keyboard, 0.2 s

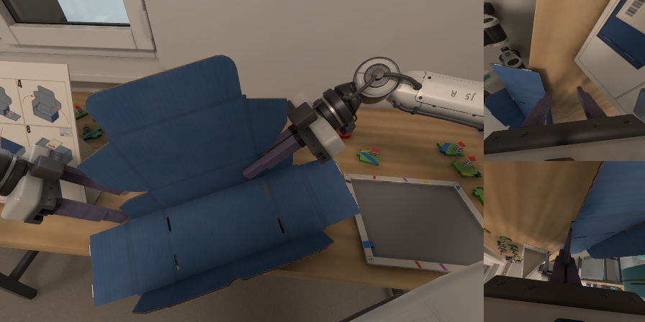R 15 337 307, -76 62 -18, 27 6 -96, 3. L -259 406 277, 56 79 25, -41 0 91, 64. Base. Camera 443, 0 71 70, 100 0 0

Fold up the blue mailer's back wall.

R> d3 f3 s4 i8 q2 j2 x3
